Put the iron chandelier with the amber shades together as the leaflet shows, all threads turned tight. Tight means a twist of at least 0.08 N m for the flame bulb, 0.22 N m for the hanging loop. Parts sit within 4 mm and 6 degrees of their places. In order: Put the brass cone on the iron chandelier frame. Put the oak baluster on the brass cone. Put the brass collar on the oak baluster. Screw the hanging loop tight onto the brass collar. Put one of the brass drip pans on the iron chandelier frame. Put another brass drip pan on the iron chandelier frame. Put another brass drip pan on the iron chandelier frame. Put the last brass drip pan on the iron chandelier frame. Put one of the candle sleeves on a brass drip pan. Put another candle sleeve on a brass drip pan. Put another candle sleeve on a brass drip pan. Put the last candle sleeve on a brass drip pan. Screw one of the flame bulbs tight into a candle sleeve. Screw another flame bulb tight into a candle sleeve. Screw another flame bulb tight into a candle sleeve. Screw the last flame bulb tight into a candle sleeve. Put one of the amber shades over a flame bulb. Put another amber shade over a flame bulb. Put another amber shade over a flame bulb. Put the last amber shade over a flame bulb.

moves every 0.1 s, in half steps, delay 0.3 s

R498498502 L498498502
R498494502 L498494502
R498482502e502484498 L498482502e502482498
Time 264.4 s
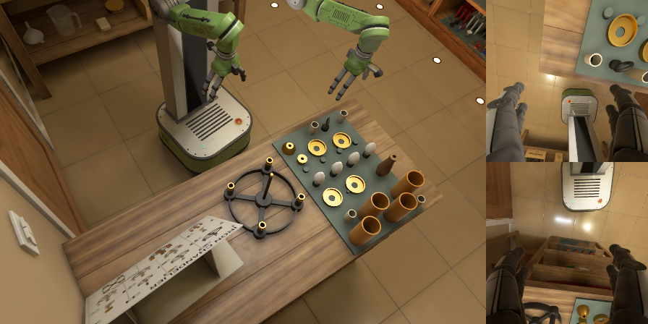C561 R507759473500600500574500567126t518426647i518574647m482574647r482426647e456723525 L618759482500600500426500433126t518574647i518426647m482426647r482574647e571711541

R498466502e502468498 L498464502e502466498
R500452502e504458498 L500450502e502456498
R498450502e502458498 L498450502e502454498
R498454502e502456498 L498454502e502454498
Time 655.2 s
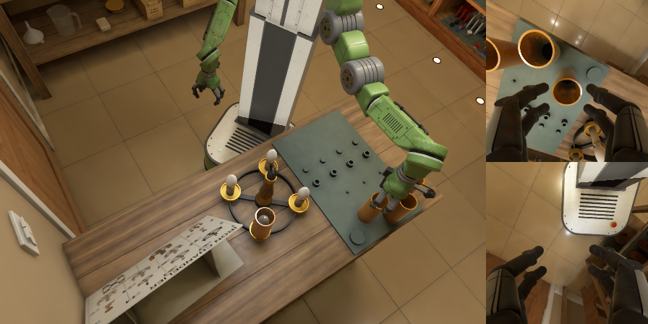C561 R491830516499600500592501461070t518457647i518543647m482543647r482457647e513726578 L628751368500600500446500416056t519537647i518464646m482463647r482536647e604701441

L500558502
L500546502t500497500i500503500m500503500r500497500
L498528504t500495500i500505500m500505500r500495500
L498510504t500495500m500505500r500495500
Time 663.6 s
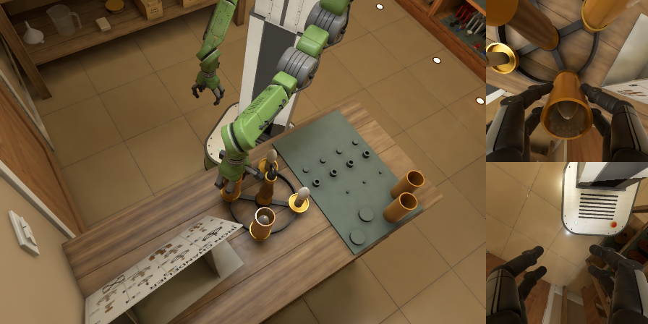C561 R491830516500600500592500461070t518457647i518543647m482543647r482457647e513726578 L515761383499600500446500416039t519527646i518472646m482472646r482527646e558704447

Lt500501500i500499500m500499500r500501500
Lt500502500i500498500m500498500r500502500
Lt500502500i500498500m500498500r500502500
Lt500505500i500495500m500495500r500506500
Lt499505500i500495500m500495500
Li500497500r500504500
hold
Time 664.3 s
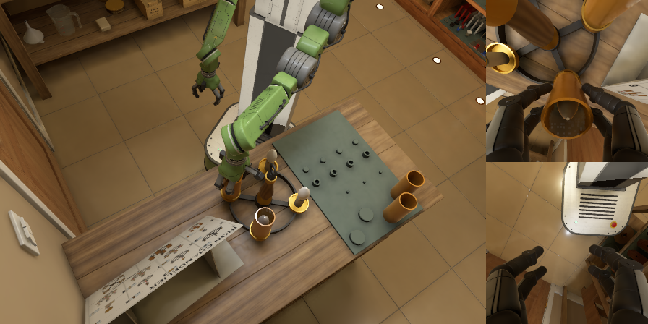C561 R491830516500600500592500461070t518457647i518543647m482543647r482457647e513726578 L515762383499600500446500416044t519530646i518470646m482470646r482530646e558704447

hold
hold
L500474502
L502446502
L506416500
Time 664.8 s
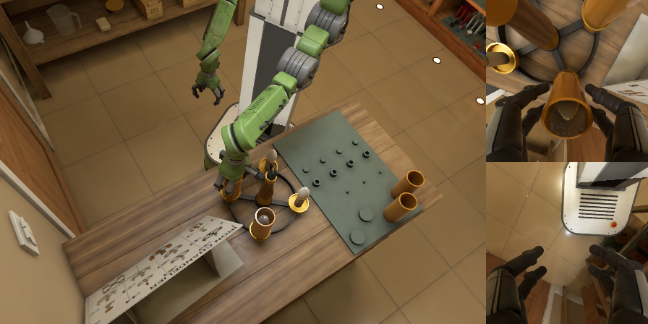C561 R491830516500600500592500461070t518457647i518543647m482543647r482457647e513726578 L515762383499600500446500416053t518535646i518465646m482465646r482535646e558704447

L514400500
L524392497500496500500
L536394495500490500500t500502500i500498500m500499500r500501500
L552400493502484500500
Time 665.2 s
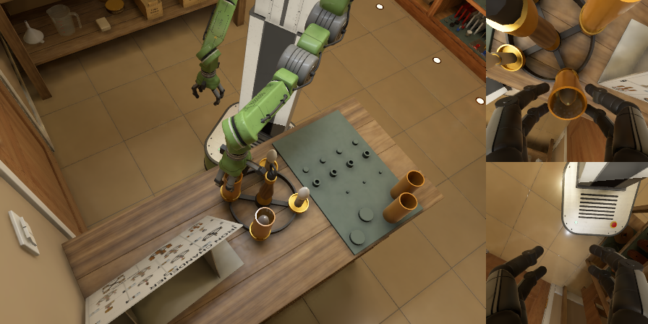C561 R491830516500600500592500461070t518457647i518543647m482543647r482457647e513726578 L516751383499600500446500416054t518535646i518465646m482465646r482535646e558700447

Re498500500 L568412490502478498500t500501500e528426497
Re496500500 L588434486502472498500r500501500e540432503
L602458483502468498500e546458503
L610486483502464498500e546490501
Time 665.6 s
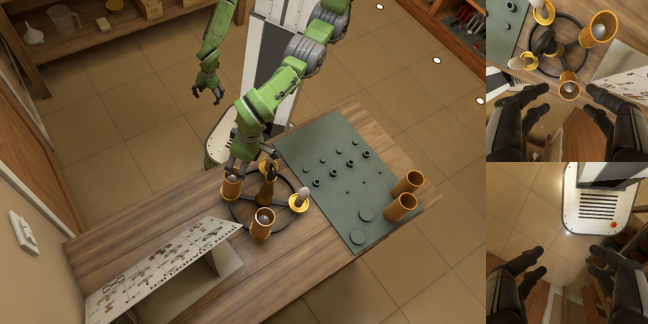C561 R491830516500600500592500461070t518457647i518543647m482543647r482457647e513726578 L523729382499600499452499412056t518536646i518464646m482464646r482536646e561689446

L610508483500464498500e546510501
L608530483500464498500e544520503
Re500502500 L604538483500464498500e542526501
L602544485502466500500
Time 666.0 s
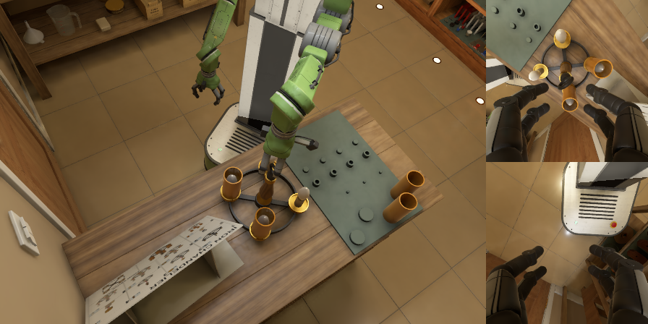C561 R491830516500600500592500461070t518457647i518543647m482543647r482457647e513725577 L540719379499600500470499405057t518536646i518464646m482464646r482536646e570681447

L600548485500468500500
L598554485500468498500
L594558488500468498500
L586564488498470498500
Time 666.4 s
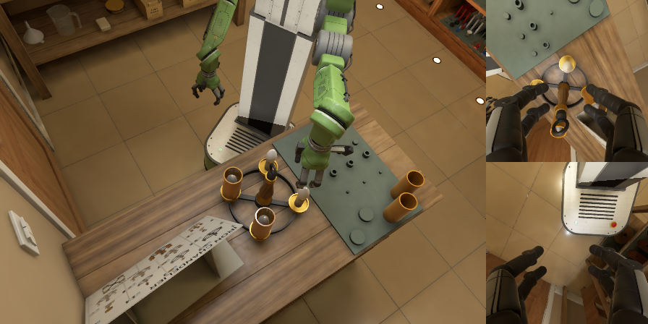C561 R491830516500600500592500461070t518457647i518543647m482543647r482457647e513726577 L566728375499600500500500400057t518536646i518464646m482464646r482536646e579686448

L576570490498476498500
L550564495500486498500
L526552497
L510528500
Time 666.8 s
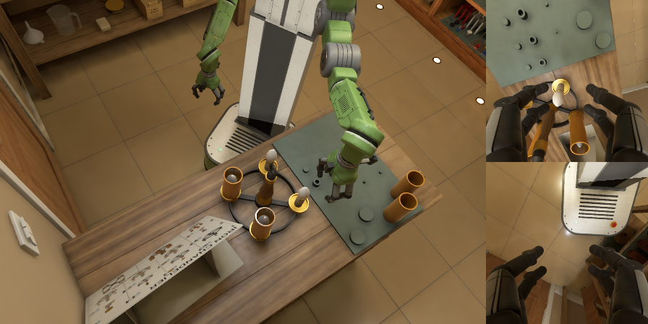C561 R491830516499600500592500461070t518457647i518543647m482543647r482457647e513726577 L586741371499600500523500403057t518536646i518464646m482464646r482536646e587695446

L502508502498500500500
hold
hold
hold
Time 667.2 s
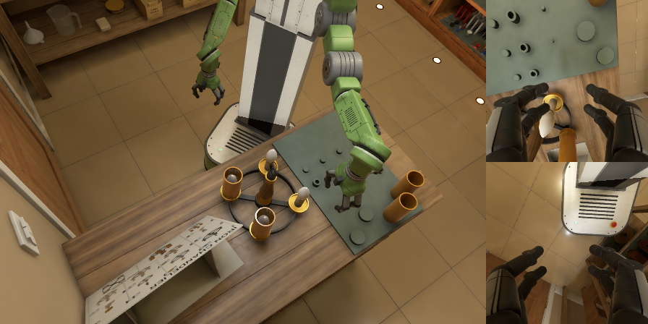C561 R491830516499600500592501461070t518457647i518543647m482543647r482457647e513726578 L594752370500600501529501404057t518536646i518464646m482464646r482536646e589700446

hold
B497502505
B490506519
L502498504 B481511537
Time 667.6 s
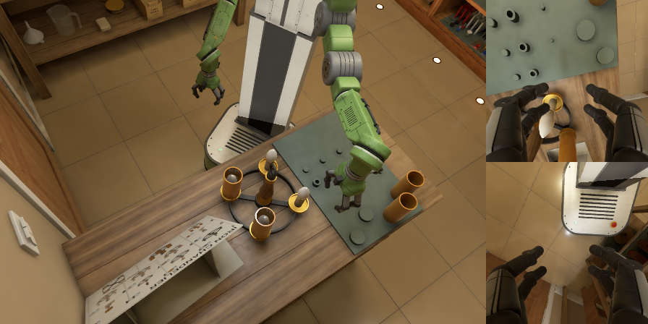C561 R491830516499600500592500461070t518457647i518543647m482543647r482457647e513726578 L594752370500600500529500404057t518536646i518464646m482464646r482536646e589701446

B474515549
B473516551
B477513542
B487507524
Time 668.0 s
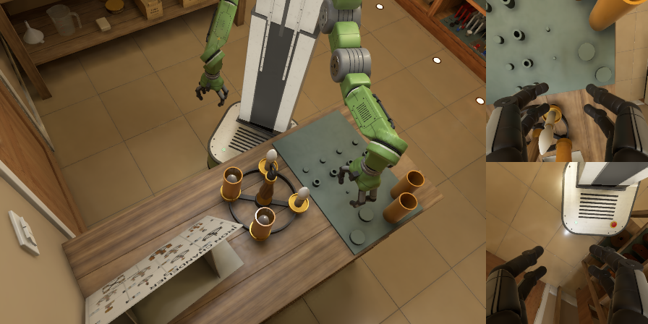C561 R495830515500600500594500466070t518457647i518543647m482543647r482457647e515726578 L605752375501600501535500406057t518536646i518464646m482464646r482536646e598701451

L486500494500500498500
hold
hold
hold
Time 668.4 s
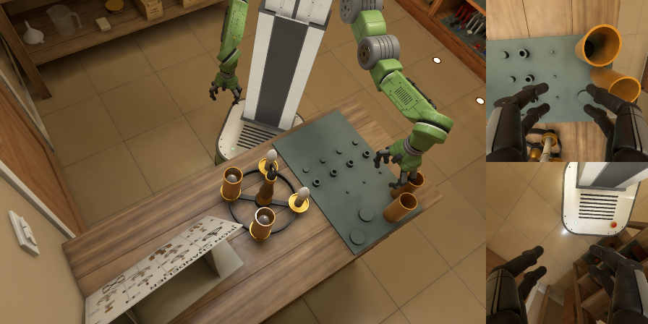C561 R510829516498600499598501478070t518457647i518543647m482543647r482457647e518726579 L637752391499600499546500411057t518536646i518464646m482464646r482536646e617701463

hold
hold
hold
hold
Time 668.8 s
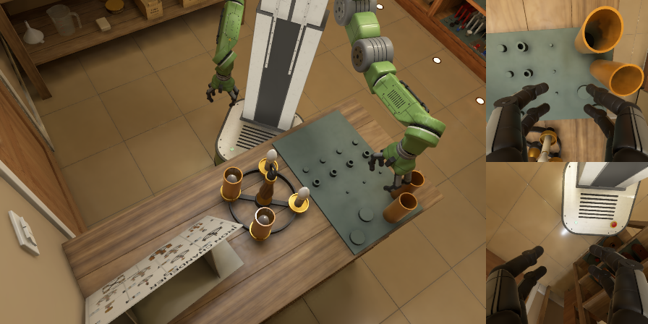C561 R507830514500600500597500478070t518457647i518543647m482543647r482457647e518726579 L632752388500600500546500411057t518536646i518464646m482464646r482536646e616701463

hold
L496496498
L506482500
L520468503
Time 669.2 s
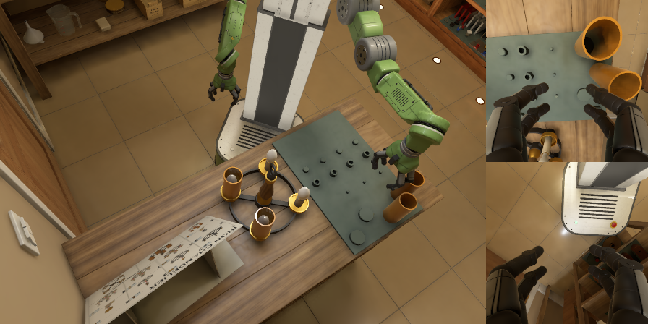C561 R508830515499600500597501478070t518457647i518543647m482543647r482457647e518726579 L634752389500600500546500411057t518536646i518464646m482464646r482536646e616701463

L550470503
L580482502
L592492500
L588498498
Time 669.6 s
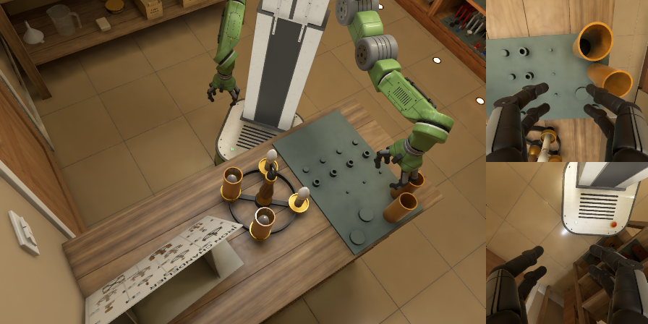C561 R507830514500600500597500478070t518457647i518543647m482543647r482457647e518726579 L636749389500600500546500411057t518536646i518464646m482464646r482536646e617699463

L564510498500500498500
L536522501
L512516504
L502502504
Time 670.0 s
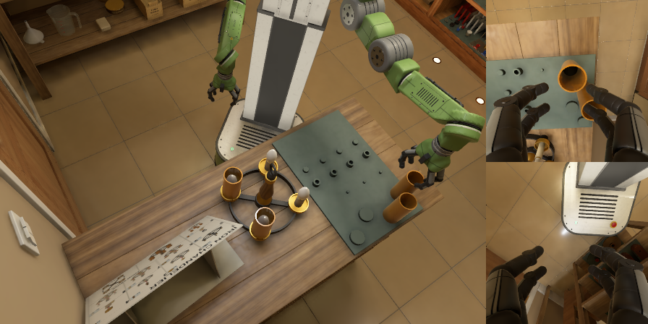C561 R508830514499600500597500478070t518457647i518543647m482543647r482457647e518726579 L654747388499600500546500411057t518536646i518464646m482464646r482536646e625695459

hold
hold
hold
hold
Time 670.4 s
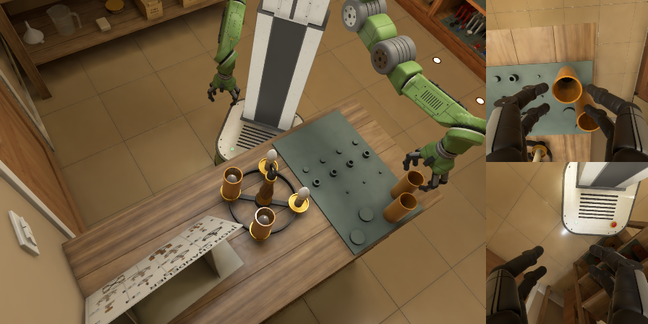C561 R508830514499600500597500478070t518457647i518543647m482543647r482457647e518726579 L659750388500600500546500411057t518536646i518464646m482464646r482536646e628696458

L502516502
L506538504
L504560506
L500572504
L498564504
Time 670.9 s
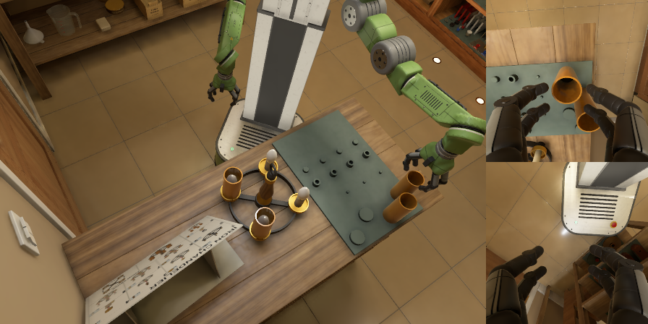C561 R508830514499600500597501478070t518457647i518543647m482543647r482457647e518726579 L659750388500600500546500411057t518536646i518464646m482464646r482536646e628697458

L498546502t500497500i500502500m500503500r500497500
L498524502t500495500i500505500m500505500r500495500
L498508502
L498500502t500495500i500505500m500505500r500495500
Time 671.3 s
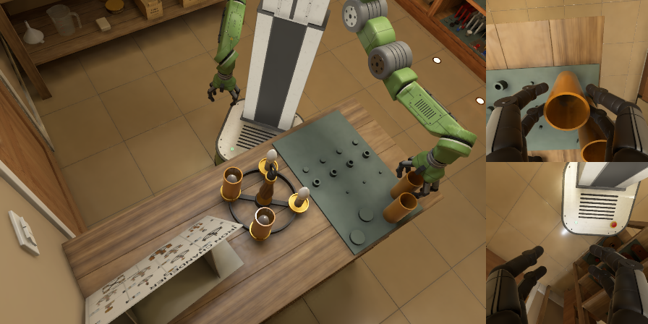C561 R508830514499600500597501478070t518457647i518543647m482543647r482457647e518726579 L660765389500600501546500411057t518536646i518464646m482464646r482536646e628703459

Lt500495500i500504500m500505500r500495500
Li500504500r500495500
Lt500501500i500504500m500499500r500495500
Lt500498499m500504499r500497499
